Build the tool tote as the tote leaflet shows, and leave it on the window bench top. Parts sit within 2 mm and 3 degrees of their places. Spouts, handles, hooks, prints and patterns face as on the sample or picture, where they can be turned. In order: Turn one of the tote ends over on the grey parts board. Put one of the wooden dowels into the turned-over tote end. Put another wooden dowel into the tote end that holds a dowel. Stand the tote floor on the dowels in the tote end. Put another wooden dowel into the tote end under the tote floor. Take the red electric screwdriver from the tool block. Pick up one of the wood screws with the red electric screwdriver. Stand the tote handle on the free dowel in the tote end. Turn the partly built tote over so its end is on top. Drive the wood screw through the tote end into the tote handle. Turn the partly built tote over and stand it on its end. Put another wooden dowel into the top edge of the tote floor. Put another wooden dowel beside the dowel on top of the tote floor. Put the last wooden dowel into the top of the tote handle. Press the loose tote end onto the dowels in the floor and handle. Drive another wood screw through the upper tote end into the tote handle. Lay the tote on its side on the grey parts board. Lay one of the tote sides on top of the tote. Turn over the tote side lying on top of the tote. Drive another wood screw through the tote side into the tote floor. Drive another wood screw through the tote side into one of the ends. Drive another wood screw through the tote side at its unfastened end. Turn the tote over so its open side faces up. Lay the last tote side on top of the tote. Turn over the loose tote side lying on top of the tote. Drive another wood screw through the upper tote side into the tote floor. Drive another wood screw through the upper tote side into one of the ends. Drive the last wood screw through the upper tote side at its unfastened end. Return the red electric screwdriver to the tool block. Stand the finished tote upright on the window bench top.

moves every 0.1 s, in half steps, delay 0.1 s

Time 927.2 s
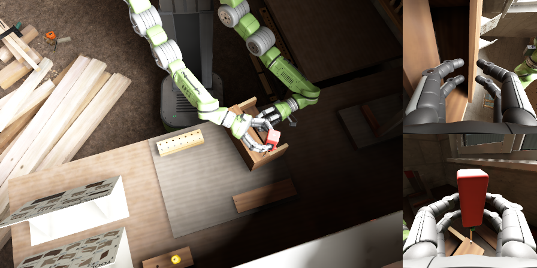C568 R559768347588515455455500411035t519477645i518528647m482528646r482478644e463764441 L558812382414524455479403489023t518519647i518481646m482481647r482519646e560774464

Ri498446467m498446467r498549466
R498520504i498446467m498446467r498549466
R498524504i498446467m498446467r498549466
R496530506i498446467m498446467r498549466
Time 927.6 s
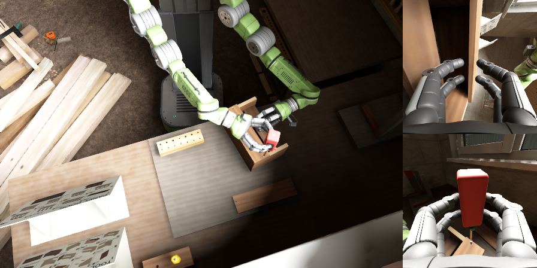C568 R559768347588515455455500411035t519477645i518528647m482529646r482478644e463764441 L558812382414524455479403489023t518519647i518481646m482481647r482519646e560774464

R496538504i498446467m498446467r498549466
R498544504i498446467m498446467r498549466
R500544502t499537480i500445465m500445466r500548470
R500544502
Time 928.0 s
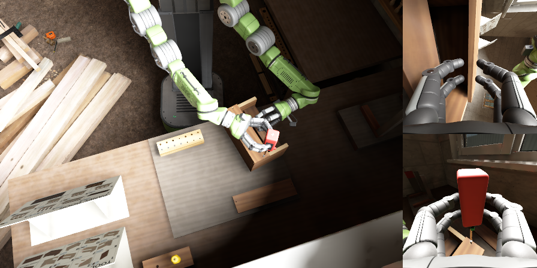C568 R558768348588513455455499411035t519477645i518528647m482529646r482478644e462765441 L558811383414524455479403489023t518519647i518481646m482481647r482519646e560774464

hold
hold
hold
hold
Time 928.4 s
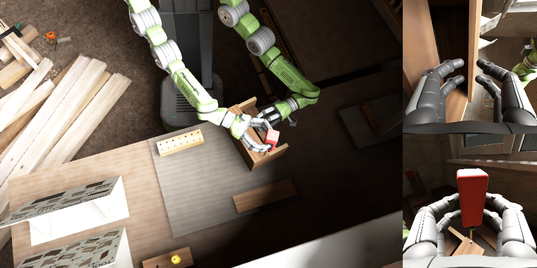C568 R558769348588513455455499411035t519477645i518528647m482528646r482477644e462765441 L558811383414524455479403489023t518519647i518481646m482481647r482519646e560774463

hold
hold
hold
R500540502
